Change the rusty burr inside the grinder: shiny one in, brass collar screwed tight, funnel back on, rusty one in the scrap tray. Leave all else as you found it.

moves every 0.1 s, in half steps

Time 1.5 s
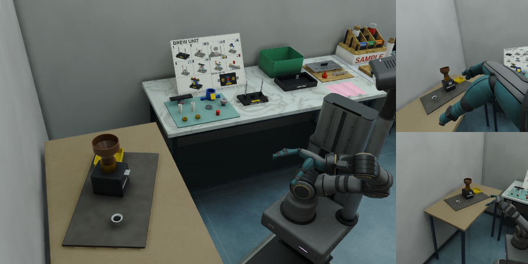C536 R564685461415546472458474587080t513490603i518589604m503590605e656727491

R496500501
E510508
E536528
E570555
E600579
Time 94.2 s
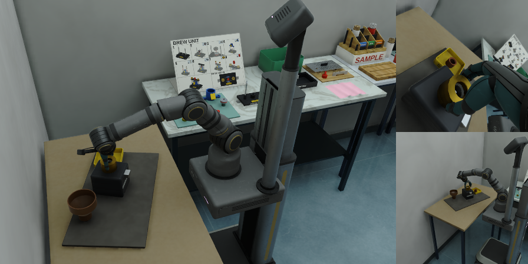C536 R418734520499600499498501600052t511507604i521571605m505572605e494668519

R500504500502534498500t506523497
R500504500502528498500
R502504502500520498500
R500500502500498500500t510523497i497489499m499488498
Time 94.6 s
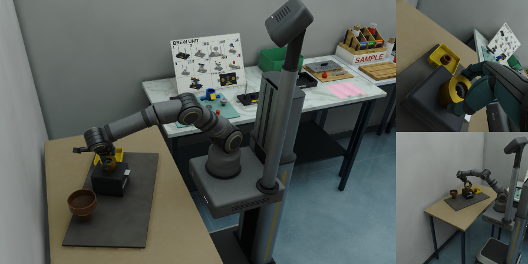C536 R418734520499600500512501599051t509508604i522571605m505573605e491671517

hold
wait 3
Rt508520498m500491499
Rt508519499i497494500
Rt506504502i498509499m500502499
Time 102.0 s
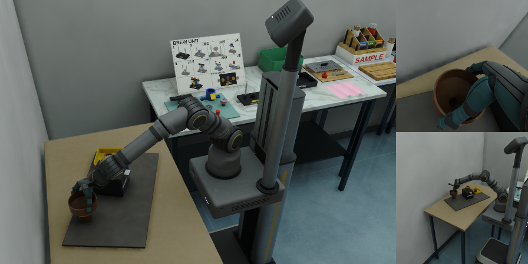C536 R401745479476592470433507574080t514486601i518590602m504589605e495671511

Rt499514504m500489501
Ri499489503m500488501
Rt498512503i500489503
hold
hold
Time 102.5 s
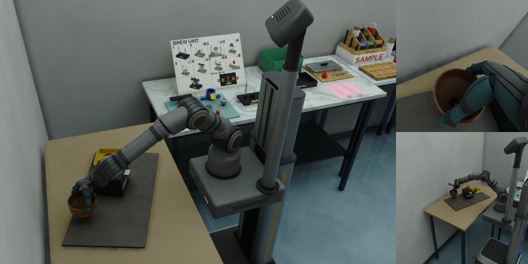C536 R401745479476592470433507574080t514486601i518590603m503589605e495671511

R498482500
R498460502
R500426506t497513503
R504404512500498500500
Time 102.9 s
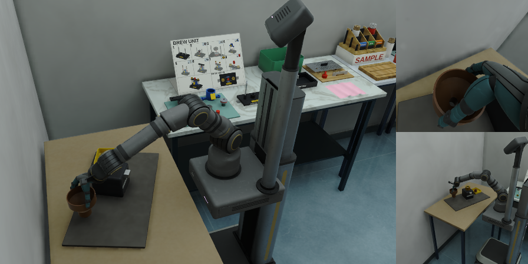C536 R401737480476592470433507574080t513486601i518590603m503589605e496670513

R510386524500494500500
R514384538500492500500
R520388556500488500500
R526398570500484498500
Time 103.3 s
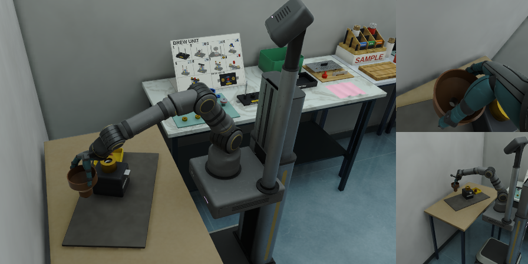C536 R403720485477592469430506571080t512486601i518590603m503589605e502663521

R531412584500480498500
R537424596500476500500
R541440606500474500500t499512502m501488501
R541452610500474500500
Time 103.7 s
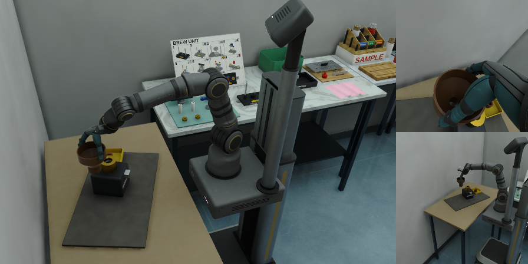C536 R411705503482592466420507559080t512487602i518590603m504589605e512655534

R541470610500474498500
R537486602500476498500
R527510574500482498500
R514528542
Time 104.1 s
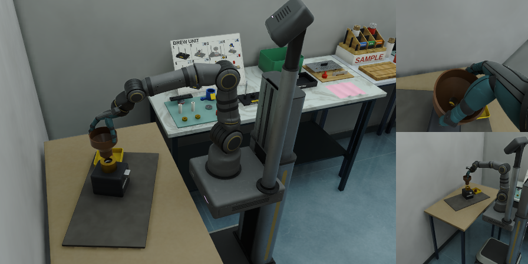C536 R417703518487592464413507549080t513487602i518590602m504589605e522653543

R504530514502496500500
hold
Rt498509502i499488503m500487501
hold
hold
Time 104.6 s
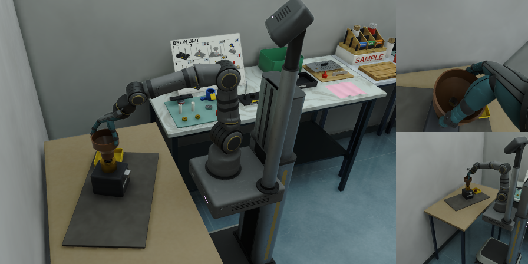C536 R417707519488593464412507547080t512486601i518590603m504589605e523652544

hold
hold
R498500500
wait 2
R498502500498500500500
R498506500
R498510500496500498500
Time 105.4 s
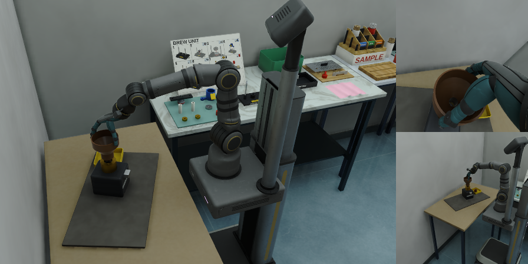C536 R417707519488592463412507547080t512486601i518590603m504589605e523653544

R498512500
R500512500
R500512500
R500512500
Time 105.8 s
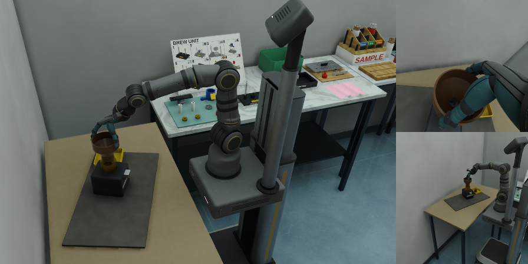C536 R417709519488592462412508547080t512486601i518590603m504589605e522653543

R498512500t499509502
R498514500
R500512500
R500510502
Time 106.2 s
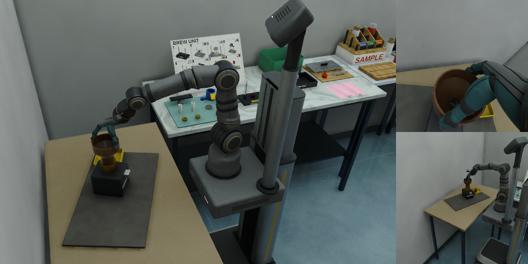C536 R417712519488592463412508547080t512486601i518590603m504589605e522653543

hold
hold
hold
R498504500500498500500t498507502i500491503m500491501
R498504500500496500500t500502501i500497501m500497501
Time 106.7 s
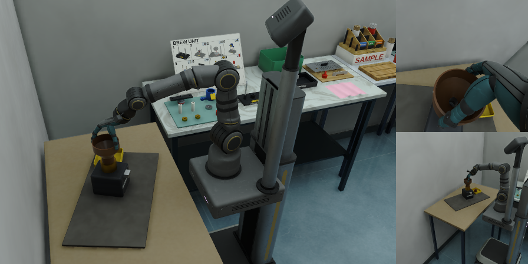C536 R417712519488592462412508547080t513485601i518590603m504589605e522653543

R498502500t500499500i500501500m500501500
R498496500500494498500t500500499i500501499
R498480500t499499499i500501499m500502499
R498462500t499498499i500502499m500502499
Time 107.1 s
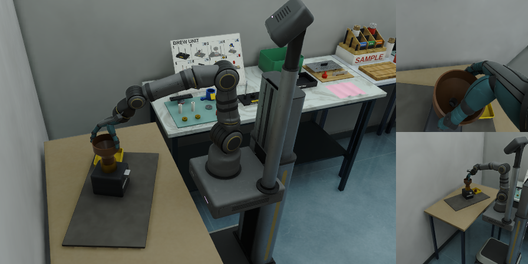C536 R417711519490592462411508544080t512483600i518592602m504591605e522653543

R500440500t500496497i500507496m500507495
R502430502t501491495i500513492m500512492
R510424512t499492495m500512492
R522426526t499494496i499506496m500509494
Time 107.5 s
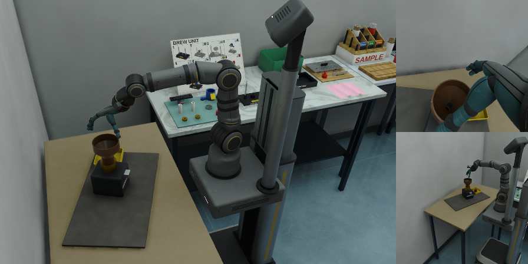C536 R418700519490592462411508544080t513476596i518603595m504601598e524652544

R542440546t500498498
R554454558i500501500
R554470560
R544480550
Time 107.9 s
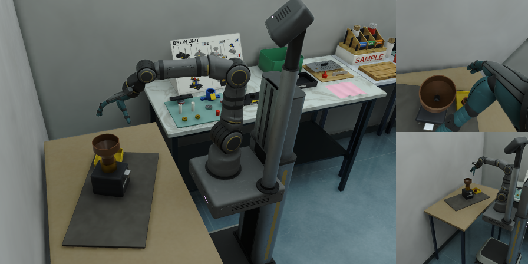C536 R427691529490592462411508544080t513474594i518605594m504606595e532653549

R524490530t500499499
hold
R500498502500500500500
hold
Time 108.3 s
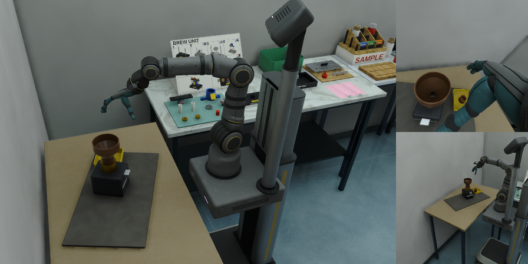C536 R429690532490592462411508544080t513473593i518605594m504606595e536653551

hold
hold
hold
hold
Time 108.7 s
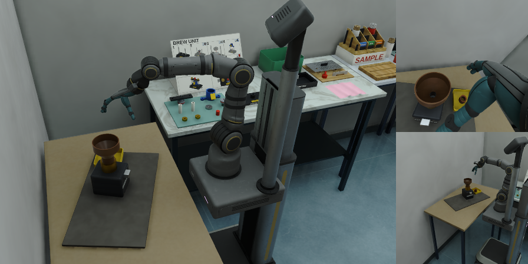C536 R429690532490592462411508544080t513473593i518605594m504606595e536653551

hold
hold
hold
hold
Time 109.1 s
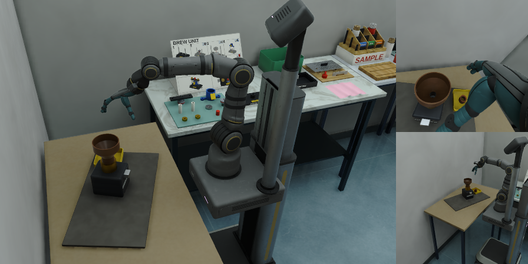C536 R429690532490592462411508544080t513473593i518605594m504606595e536653551

done
